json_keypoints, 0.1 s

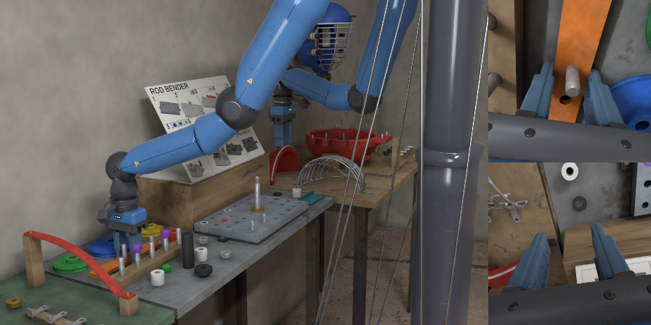R 502 -288 181, 0 0 -100, -10 99 0, 48. L 515 393 15, 0 0 -100, 99 10 0, 36. Base. Camera -472 1233 546, 58 -78 -23, -80 -59 -2
{"right": {"points": [501.8, -288.0, 301.4, 505.5, -322.3, 181.5, 498.4, -254.6, 181.2]}, "left": {"points": [515.0, 392.9, 134.9, 542.9, 395.4, 14.9, 487.7, 389.7, 14.8]}, "base": [0.0, 0.0, 0.000]}

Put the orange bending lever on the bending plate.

{"left": {"points": [514.7, 391.0, 152.5, 524.8, 391.7, 32.5, 504.9, 389.6, 32.5]}, "base": [0.1, -0.1, 0.000]}
